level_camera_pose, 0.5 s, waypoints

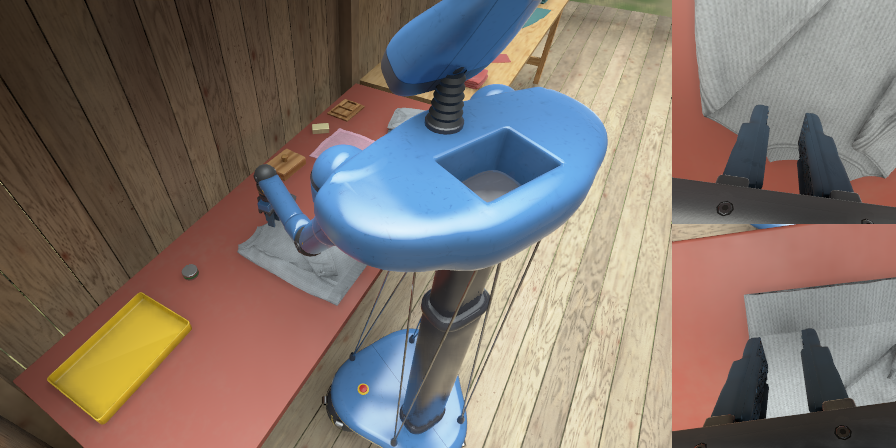R 51 1196 1001, -1 100 -1, -48 -1 -88, 29. L -275 1177 1136, 0 100 -1, -43 -1 -90, 27. Base. Camera 2055, -2 73 69, 100 3 0
R513799500499600499452499412029 L431794534500600499457499410027 B500500500

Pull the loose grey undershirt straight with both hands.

R515806502500600500447500415029 L437804549500600500458500409027
